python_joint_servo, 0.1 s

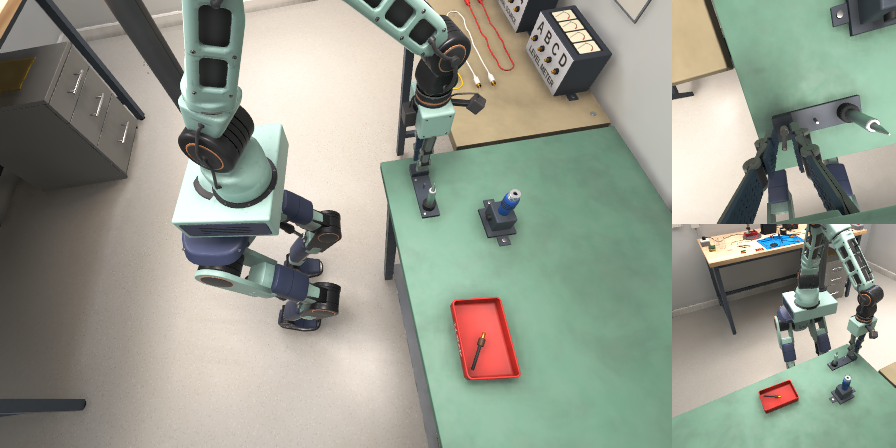R joints 17 19 29 120 -13 44 12, 428 60 55, 0 0 -100, 15 -99 0, 21. Torso joints 307. Base. Camera 313 -434 696, -11 46 -88, 99 2 -11
arm.servo_j([0.290, 0.335, 0.508, 2.087, -0.234, 0.777, 0.216])
arm.gripper.move(0.021)
torso.move(0.307)
base.move(0.000, 0.000, 0.000)

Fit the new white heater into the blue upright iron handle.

arm.gripper.move(0.000)
